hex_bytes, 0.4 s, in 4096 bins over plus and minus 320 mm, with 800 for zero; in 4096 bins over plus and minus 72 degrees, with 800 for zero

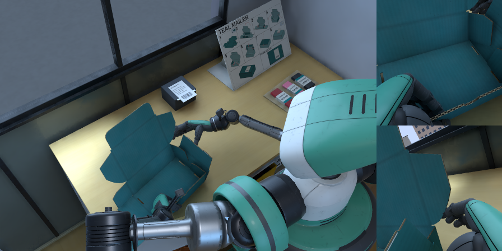R -28 1109 794, -58 46 -68, -76 -1 64, 96, tips 16 -9 124, 20 103 125, 4 103 125, -13 104 122, -28 103 103. L -45 1176 567, 52 81 26, 65 -18 -74, 0, tips 18 -40 123, 17 -52 125, 5 -54 124, -12 -54 120, -27 -56 108. Base. Camera 1205, 0 78 62, 100 0 0

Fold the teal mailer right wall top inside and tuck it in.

85D7247ED7A07FE7AF00080080080080080080080080080080080080080080080080080380081A7FA81BFF47F9801800800800800800800800800800800800800800800800800
